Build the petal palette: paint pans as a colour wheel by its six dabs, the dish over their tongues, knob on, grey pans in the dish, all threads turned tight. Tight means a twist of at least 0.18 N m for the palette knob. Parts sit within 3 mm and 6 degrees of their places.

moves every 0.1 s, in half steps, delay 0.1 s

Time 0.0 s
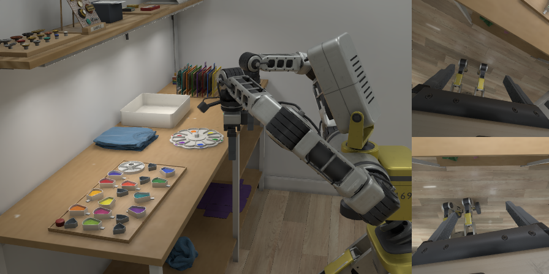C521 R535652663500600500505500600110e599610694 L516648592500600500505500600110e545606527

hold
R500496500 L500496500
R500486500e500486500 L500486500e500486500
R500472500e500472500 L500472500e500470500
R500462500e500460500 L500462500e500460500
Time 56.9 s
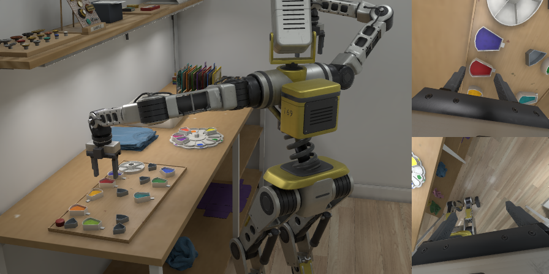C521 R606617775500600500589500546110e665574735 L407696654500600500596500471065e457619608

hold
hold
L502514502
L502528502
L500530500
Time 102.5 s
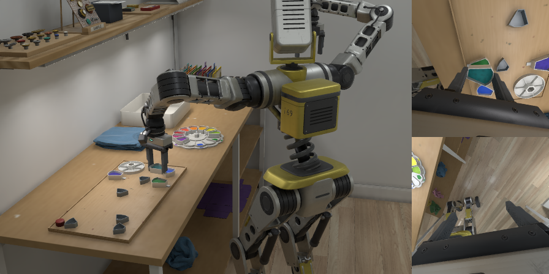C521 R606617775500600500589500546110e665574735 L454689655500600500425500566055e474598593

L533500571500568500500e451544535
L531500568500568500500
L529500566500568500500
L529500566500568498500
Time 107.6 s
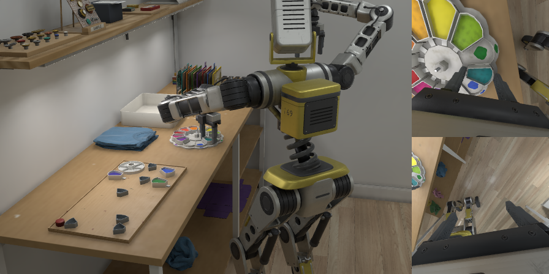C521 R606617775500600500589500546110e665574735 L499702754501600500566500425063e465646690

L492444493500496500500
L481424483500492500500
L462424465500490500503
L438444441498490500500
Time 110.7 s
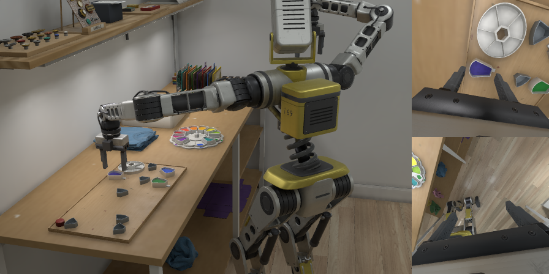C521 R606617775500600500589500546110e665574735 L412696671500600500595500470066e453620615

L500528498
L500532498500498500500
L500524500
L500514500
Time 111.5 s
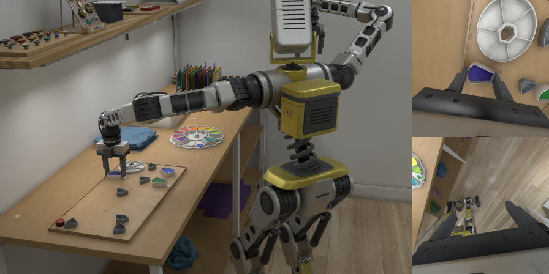C521 R606617775500600500589500546110e665574735 L412702671500600500596500471055e452622617

L500496500
L500478500500500500495
L500456500
L504436506500490500500
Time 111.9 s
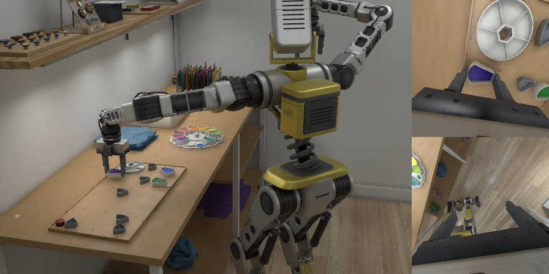C521 R606617775500600500589500546110e665574735 L412698671500600500596500471055e453620616

L515422517500480500500
L535424541500470500500
L557438566500462500500
L572464585500456500500
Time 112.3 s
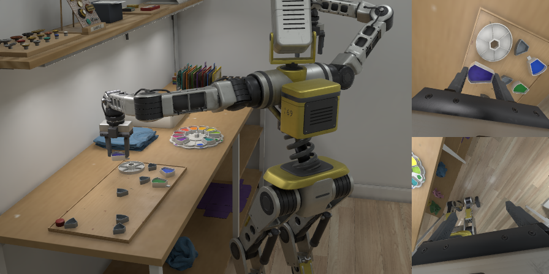C521 R606617775500600500589500546110e665574735 L419682679500600500600500492055e453620616

L578488592500452498500
L580500594500450498500e475528562
L581500596500448500500
L581498596500446500500
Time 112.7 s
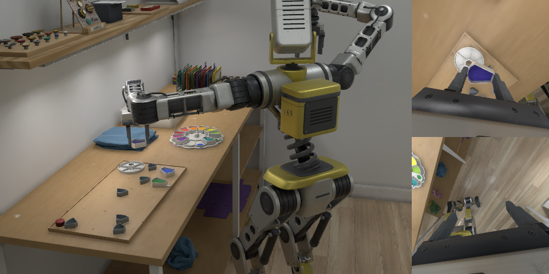C521 R606617775500600500589500546110e665574735 L436680700500600500596500529055e448626629

L582502594500446498500
L581500596502446500500
L581500596502446500500
L582500594500448500500
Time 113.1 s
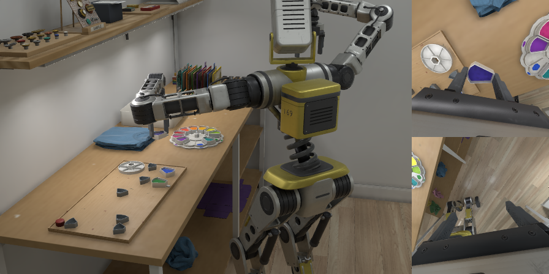C521 R606617775500600500589500546110e665574735 L454680721500600500577500564055e447633650

L580500594500450500500
L579504596502452500500e527518606
L578512592502454498500e533512601
L567532577500462500500
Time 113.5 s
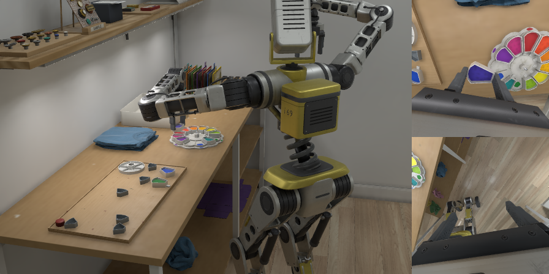C521 R606617775500600500589500546110e665574735 L471682742500600500549500587055e452637673

L552550560500470500500
L530552534502478500500
L509542511502488500500
L500524502
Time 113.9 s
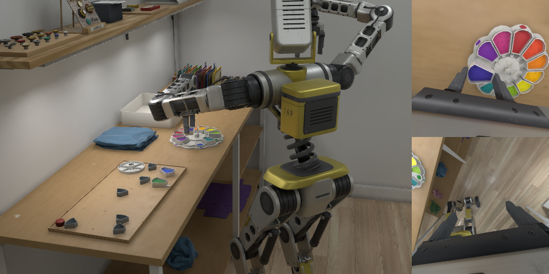C521 R606617775500600500589500546110e665574735 L479691750500600500534500594055e457641682

hold
L500500500
hold
hold
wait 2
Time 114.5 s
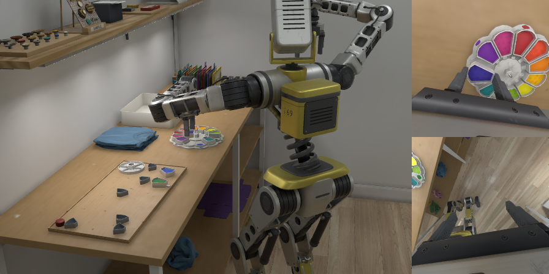C521 R606617775500600500589500546110e665574735 L479693750500600500533500594055e458643682

L500516500
L500530500
L502534498
L500528500
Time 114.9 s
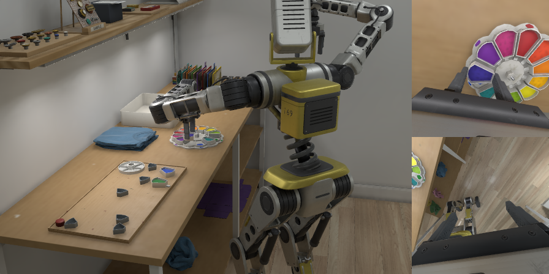C521 R606617775500600500589500546110e665574735 L479698750500600500533500594055e458645681

L500522500
L500516498
L500514500
L500510500
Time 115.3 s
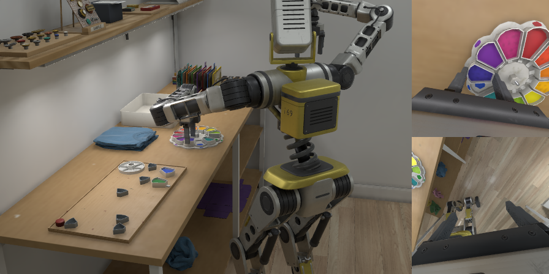C521 R606617775500600500589500546110e665574735 L479702750500600500533500594055e459646681

L500508498
L498504498500498498500
hold
hold
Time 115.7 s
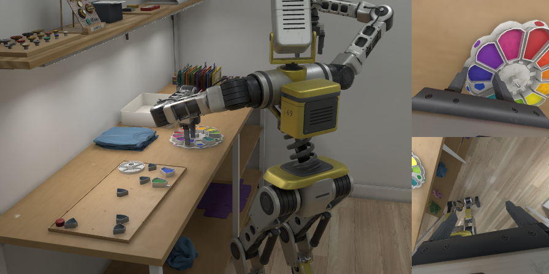C521 R606617775500600500589500546110e665574735 L479703750501600501533499594055e459647681

L500502498500500502510
L500502498500500502508
hold
hold
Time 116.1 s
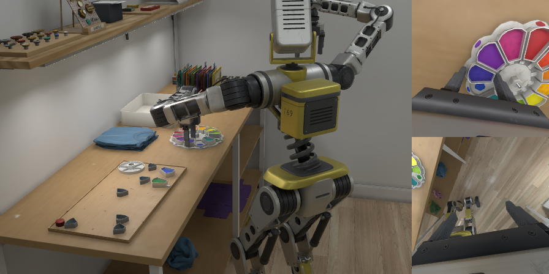C521 R606617775500600500589500546110e665574735 L479703750500600501533499594063e459647680

L500496500
L500480500500498500500
L496462494500494500500
L490456465500484500500
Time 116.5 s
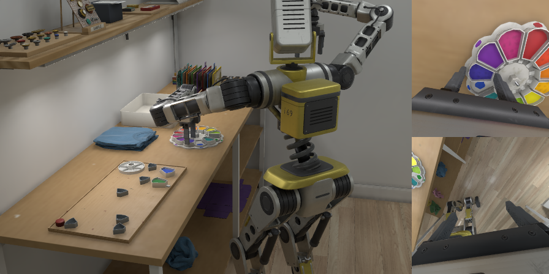C521 R606617775500600500589500546110e665574735 L479699749500600501531500595063e458646680

L483460433500472500503e466480441
L475476406498460498500
L471490394498454498500
L470498386500448500500
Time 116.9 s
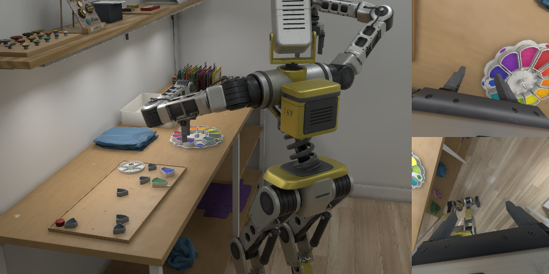C521 R606617775500600500589500546110e665574735 L474693731500600500504500600066e451642662

L470500386500444500500
L470502386498442500500
L470502388498440500500
L470500388500440500500
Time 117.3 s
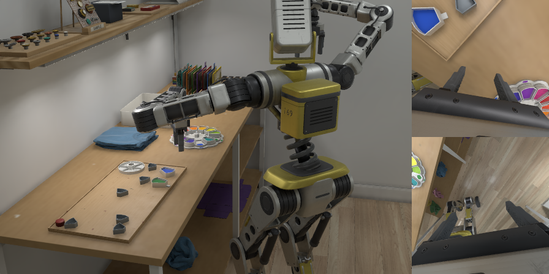C521 R606617775500600500589500546110e665574735 L467693706500600500461499592066e448635636

L470500388500440498500
L470500388498442498500
L470500386498444500500
L470502386498446500500e555412410
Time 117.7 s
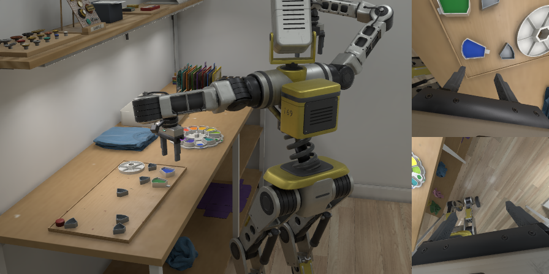C521 R606617775500600500589500546110e665574735 L461693681500600500425500566066e455616612

L470504388500450500500e561418426
L473508400500458500500e558430442
L478510412498466500500
L482510437500476500500
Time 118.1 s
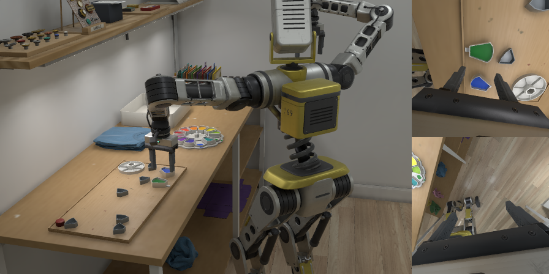C521 R606617775500600500589500546110e665574735 L456694661500600500409500541066e465603601

L487508459500486500500
L493506479498494500500
hold
L500502498500500500500
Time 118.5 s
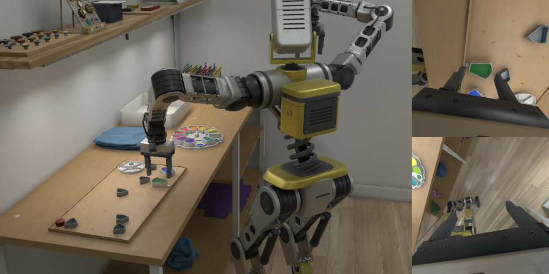C521 R606617775500600500589500546110e665574735 L454696653500600500405500532066e470598597

L500500500
hold
hold
hold
L498514500
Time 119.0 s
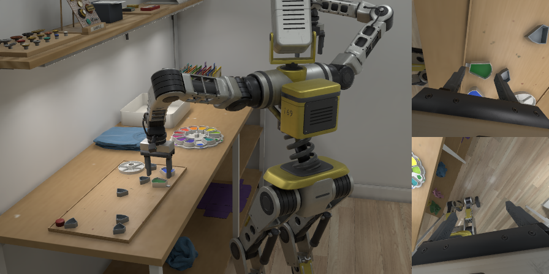C521 R606617775500600500589500546110e665574735 L454696653500600500405500532066e470598597

L498528500
L500530498500502500500
L500526500
L500516500
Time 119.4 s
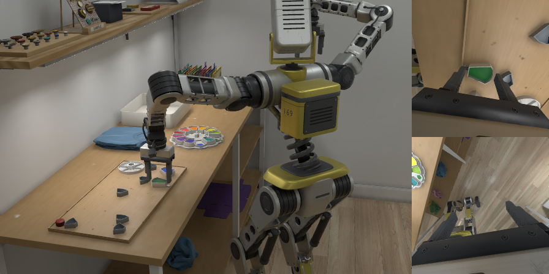C521 R606617775500600500589500546110e665574735 L454702653500600500405500533066e467600599

L500506500500500500485
hold
hold
hold
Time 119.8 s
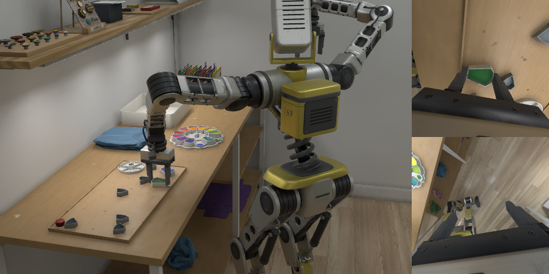C521 R606617775500600500589500546110e665574735 L454703653500600500405500533055e467601600

L500496500
L500478500500500500495
L502458504500502500500
L511444521500520500500
L521442544500540500500
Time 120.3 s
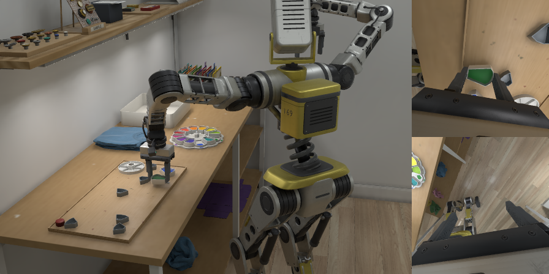C521 R606617775500600500589500546110e665574735 L454696654500600500406500535055e470598598

L533460571500556500500
L542480589500566500500
L543494593500570500500
L542498591500570500500
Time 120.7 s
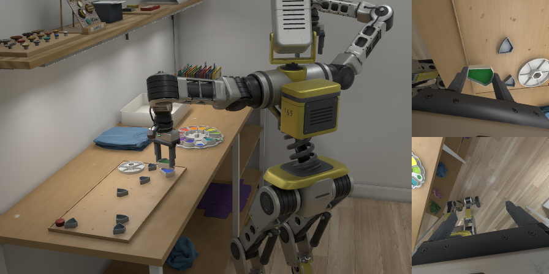C521 R606617775500600500589500546110e665574735 L462689670500600500431500572055e461607605

L540500587500570500500
L538500583500570500500
L538500579500568500500
L537500577500568500500e476572588
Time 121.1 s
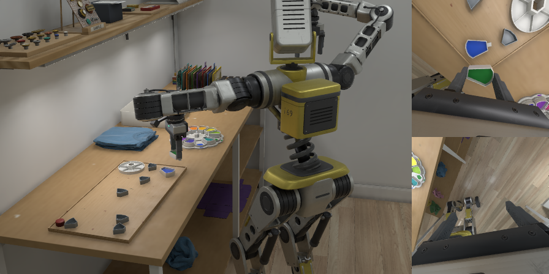C521 R606617775500600500589500546110e665574735 L470689689500600500477500597055e451626622

L537500577502570500500e484560589
L537500577502570500500
L537502575500570500500
L535500577500570500500
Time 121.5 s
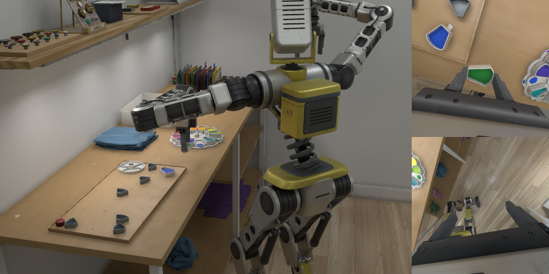C521 R606617775500600500589500546110e665574735 L478689706500600500530500595055e448639643

L535500577500570500500
L537500575500570500500
L537500577502570500500
L538500579502572500500
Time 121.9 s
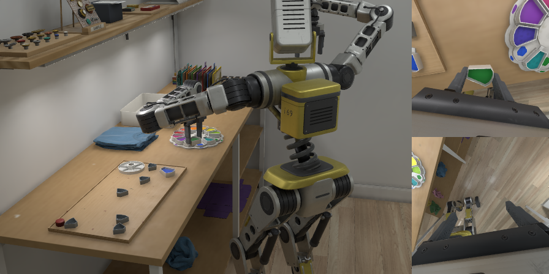C521 R606617775500600500589500546110e665574735 L486689722500600500574500567055e451644663

L538500581500572500500e528500588
L540500585500570500500e532492588
L542500589502570500500
L544500591502570500500
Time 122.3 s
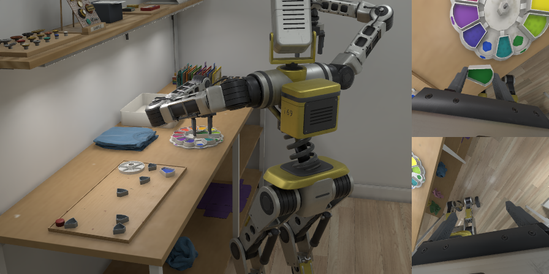C521 R606617775500600500589500546110e665574735 L494689741500600499598500519055e459644682

L544502591502564500500
L540508585502556500500
L530516562500540500500
L516520535502524500500
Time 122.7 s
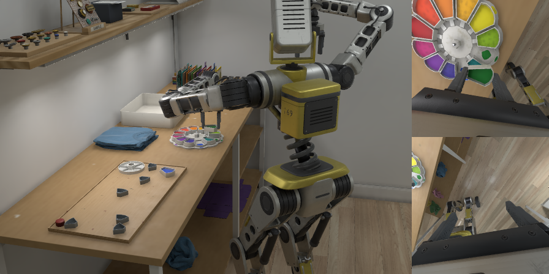C521 R606617775500600500589500546110e665574735 L503690760500600500597500474055e470642698

L505516514502510500500
hold
L500502500
hold
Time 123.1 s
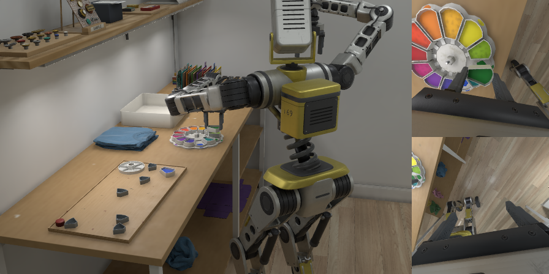C521 R606617775500600500589500546110e665574735 L505693763500600500594500467055e471643699

hold
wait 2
L500516500
L500530500
L502534500
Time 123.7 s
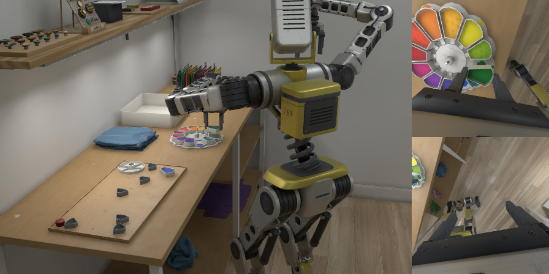C521 R606617775500600500589500546110e665574735 L505695763500600500595500467055e471644699

L500528500
L500522500
L500516500
L502512500
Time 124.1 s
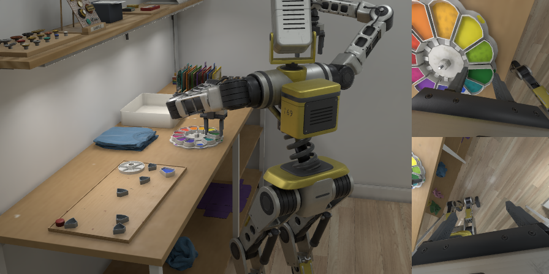C521 R606617775500600500589500546110e665574735 L505701763500600500595500468055e472647698

L500510500
L500510498
hold
hold
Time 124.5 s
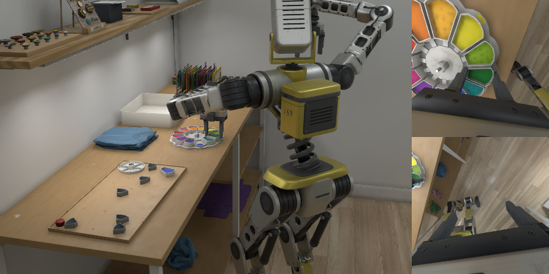C521 R606617775500600500589500546110e665574735 L505703763500600501595500467055e472647698

hold
L502500498500500500510
L502500498500500500508
hold
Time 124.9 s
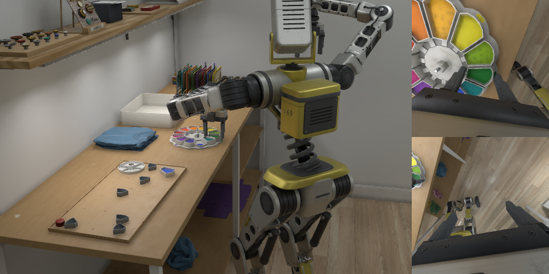C521 R606617775500600500589500546110e665574735 L505703763500600501595501467063e472648698

L498500500
L498488498
L498466496
L488454477500504500500
